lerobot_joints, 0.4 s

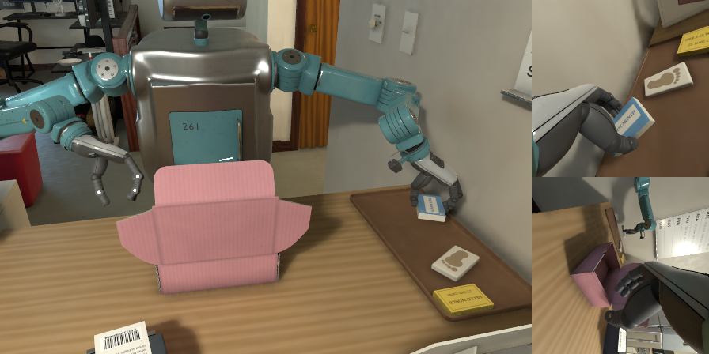R joints 45 70 -28 134 82 -49 -43, 469 -194 153, 58 11 -81, 5 98 17, 39, tips 15 20 124, 21 74 125, 4 74 125. L joints 71 70 -57 103 44 -106 86, 489 504 87, -16 7 -98, -39 -92 0, 52, tips 15 -12 124, 21 -79 125, 4 -80 125. Torso joints 215. Base. Camera 1239 -19 593, -87 15 -47, 16 99 1
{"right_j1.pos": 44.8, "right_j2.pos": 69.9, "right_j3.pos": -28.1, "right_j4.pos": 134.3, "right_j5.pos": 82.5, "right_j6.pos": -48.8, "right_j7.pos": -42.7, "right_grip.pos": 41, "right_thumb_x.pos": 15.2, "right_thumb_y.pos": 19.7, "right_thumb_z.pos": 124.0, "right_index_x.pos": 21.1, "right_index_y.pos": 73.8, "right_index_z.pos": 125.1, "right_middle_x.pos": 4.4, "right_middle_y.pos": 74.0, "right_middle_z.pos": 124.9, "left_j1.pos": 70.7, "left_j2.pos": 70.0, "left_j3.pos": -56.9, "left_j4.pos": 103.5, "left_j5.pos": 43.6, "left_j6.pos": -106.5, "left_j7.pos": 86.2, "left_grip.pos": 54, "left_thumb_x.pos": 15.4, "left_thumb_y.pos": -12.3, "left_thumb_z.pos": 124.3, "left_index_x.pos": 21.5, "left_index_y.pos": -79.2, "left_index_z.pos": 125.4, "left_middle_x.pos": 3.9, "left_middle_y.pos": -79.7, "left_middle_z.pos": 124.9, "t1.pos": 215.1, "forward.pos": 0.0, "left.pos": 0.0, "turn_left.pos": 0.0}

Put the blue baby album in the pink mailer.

{"right_j1.pos": 44.8, "right_j2.pos": 69.9, "right_j3.pos": -28.1, "right_j4.pos": 134.3, "right_j5.pos": 82.6, "right_j6.pos": -48.7, "right_j7.pos": -42.7, "right_grip.pos": 41, "right_thumb_x.pos": 15.3, "right_thumb_y.pos": 19.8, "right_thumb_z.pos": 124.1, "right_index_x.pos": 21.1, "right_index_y.pos": 74.4, "right_index_z.pos": 124.8, "right_middle_x.pos": 4.4, "right_middle_y.pos": 74.1, "right_middle_z.pos": 124.9, "left_j1.pos": 71.8, "left_j2.pos": 69.8, "left_j3.pos": -56.3, "left_j4.pos": 104.2, "left_j5.pos": 44.1, "left_j6.pos": -108.2, "left_j7.pos": 85.4, "left_grip.pos": 39, "left_thumb_x.pos": 17.2, "left_thumb_y.pos": -40.0, "left_thumb_z.pos": 119.2, "left_index_x.pos": 20.5, "left_index_y.pos": -61.2, "left_index_z.pos": 122.4, "left_middle_x.pos": 4.1, "left_middle_y.pos": -70.4, "left_middle_z.pos": 123.1, "t1.pos": 215.1, "forward.pos": 0.0, "left.pos": 0.0, "turn_left.pos": 0.0}
